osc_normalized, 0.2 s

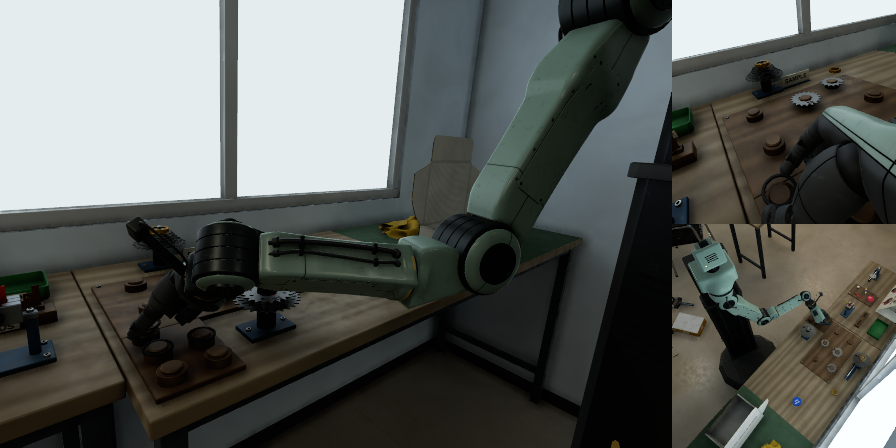R 266 630 33, 27 62 -74, 92 -40 0, 23, tips 20 27 148, 20 85 150, 8 53 82, -14 50 73. Base. Camera -327 555 331, 91 -35 -23, -34 -94 6

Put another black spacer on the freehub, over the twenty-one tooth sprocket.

[0.002, -0.045, 0.172, 0.000, 0.000, 0.000, 0.86, 0.000, 0.000, 0.000, 0.000, 0.000, 0.000, 0.000, 0.000, 0.000, 0.000, 0.000, 0.000, 0.000, 0.000, 0.000]
